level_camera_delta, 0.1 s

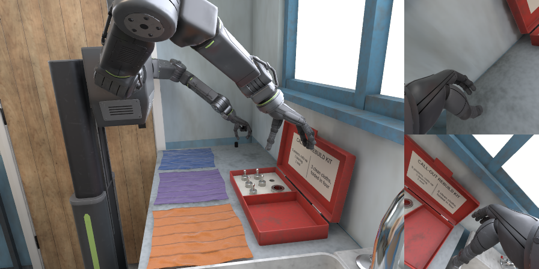R 206 229 642, 0 100 0, 100 0 10, 81, tips 13 -10 103, 18 89 104, 3 90 105, -11 90 102, -24 88 86. L 183 403 1281, 5 100 0, -100 5 -4, 32, tips 13 -17 104, 20 -62 105, 5 -61 105, -8 -34 56, -18 -33 50. Base. Camera 514, -1 28 96, 100 5 0

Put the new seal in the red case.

R500500500500500500500 L495502560500491499501t499500500i501500500m500500500r500500500l500500500
